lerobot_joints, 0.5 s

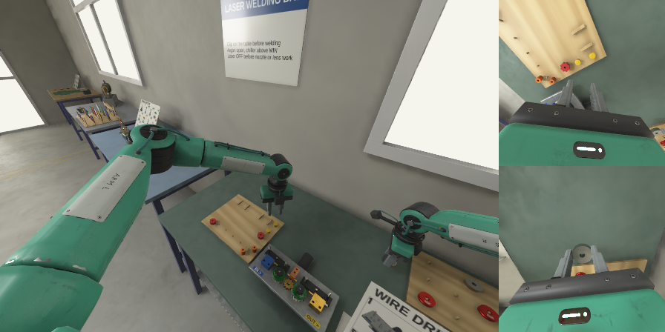R joints 98 51 -124 94 -87 62 -26, 601 -352 81, 0 0 -100, 92 -39 0, 36. L joints 98 18 -113 82 101 -70 -95, 643 56 151, -1 -1 -100, 41 -91 0, 33. Torso joints 738. Base. Camera 143 21 689, 81 22 -55, 26 -96 0
{"right_j1.pos": 98.4, "right_j2.pos": 50.8, "right_j3.pos": -124.3, "right_j4.pos": 94.2, "right_j5.pos": -86.6, "right_j6.pos": 61.8, "right_j7.pos": -25.7, "right_grip.pos": 33, "left_j1.pos": 97.9, "left_j2.pos": 18.0, "left_j3.pos": -113.4, "left_j4.pos": 82.5, "left_j5.pos": 101.3, "left_j6.pos": -70.1, "left_j7.pos": -95.0, "left_grip.pos": 30, "t1.pos": 737.7, "forward.pos": 0.0, "left.pos": 0.0, "turn_left.pos": 0.0}

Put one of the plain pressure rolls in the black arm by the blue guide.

{"right_j1.pos": 99.0, "right_j2.pos": 42.7, "right_j3.pos": -122.2, "right_j4.pos": 103.8, "right_j5.pos": -90.0, "right_j6.pos": 63.2, "right_j7.pos": 10.2, "right_grip.pos": 26, "left_j1.pos": 97.0, "left_j2.pos": 18.8, "left_j3.pos": -113.9, "left_j4.pos": 73.6, "left_j5.pos": 103.2, "left_j6.pos": -70.9, "left_j7.pos": -92.0, "left_grip.pos": 26, "t1.pos": 739.1, "forward.pos": 0.0, "left.pos": 0.2, "turn_left.pos": 0.0}
